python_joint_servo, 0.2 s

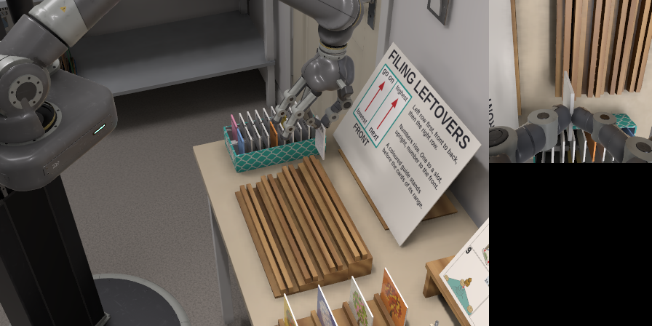R joints -76 60 -50 77 21 83 129, 491 459 997, -7 -8 -99, -66 -74 10, 0, tips 0 -12 175, 30 95 176, 0 10 177, -30 97 176. Torso joints 857. Base. Camera 1039 -619 1946, -43 61 -67, 84 54 -5
arm.servo_j([-1.323, 1.044, -0.879, 1.348, 0.359, 1.449, 2.245])
arm.gripper.move(0.000)
arm.move_thumb(0.000, -0.012, 0.175)
arm.move_index(0.030, 0.095, 0.176)
arm.move_middle(0.000, 0.010, 0.177)
arm.move_ring(-0.030, 0.097, 0.176)
torso.move(0.857)
base.move(0.000, 0.000, 0.000)

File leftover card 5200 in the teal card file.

arm.servo_j([-1.372, 1.074, -0.870, 1.282, 0.359, 1.481, 2.319])
arm.move_thumb(0.000, -0.003, 0.171)
arm.move_middle(0.000, -0.001, 0.172)
